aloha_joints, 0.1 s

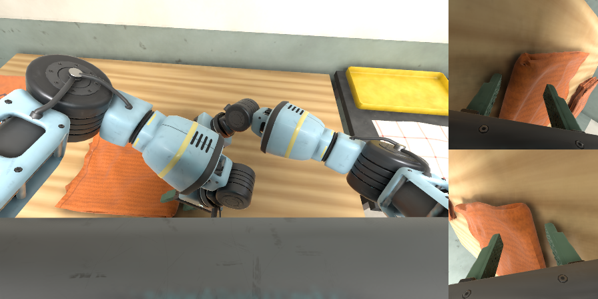R joints 74 13 -76 75 81 -46 -126, 510 99 37, 7 71 -70, -7 -70 -71, 60. L joints 103 -1 -125 103 84 -103 103, 323 124 38, 8 72 -69, 7 69 72, 60. Torso joints 467. Base. Head 0 57. Camera 143 -1 571, 54 0 -84, 0 -100 0
[1.789, -0.009, -2.188, 1.803, 1.474, -1.793, 1.790, 0.55, 1.293, 0.219, -1.332, 1.302, 1.412, -0.804, -2.195, 0.55, 0.467, 0.000, 0.000, 0.000, -0.001, 0.999]

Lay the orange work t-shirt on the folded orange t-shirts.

[1.796, 0.015, -2.195, 1.827, 1.464, -1.788, 1.792, 0.55, 1.295, 0.189, -1.332, 1.273, 1.410, -0.801, -2.195, 0.55, 0.467, 0.000, 0.000, 0.000, -0.001, 0.999]
